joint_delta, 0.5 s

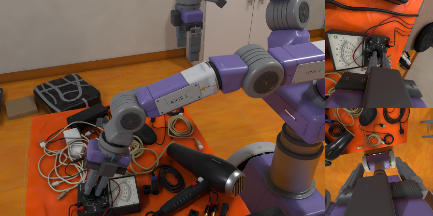R joints -27 24 -5 99 -18 66 31, 425 -64 258, 0 0 -100, 0 -100 0, 94. L joints -1 80 -13 26 -9 48 88, 749 189 55, 45 1 -89, 89 -6 45, 14. Torso joints 124. Camera 728 761 656, -22 -80 -56, -96 28 -2

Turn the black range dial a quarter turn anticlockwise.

L458365483707493438521554
